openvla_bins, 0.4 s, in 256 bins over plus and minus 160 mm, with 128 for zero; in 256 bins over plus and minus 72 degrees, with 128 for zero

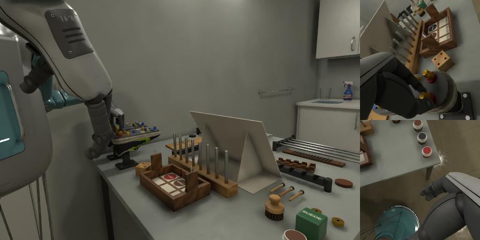R -153 -5 267, -55 58 60, 74 67 4, 96, tips 15 -12 123, 21 106 124, 4 106 125. L -316 53 1035, 4 98 19, -93 -3 37, 4, tips 16 -34 125, 16 -60 125, 6 -45 62. Base. Camera 416, -4 -98 -18

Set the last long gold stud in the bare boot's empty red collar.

128 128 128 128 128 128 255 128 128 128 128 128 128 128 128 128 128 129 128 128 128 128 21 128 139 131 126 117 131 128 128 128 128 128 128
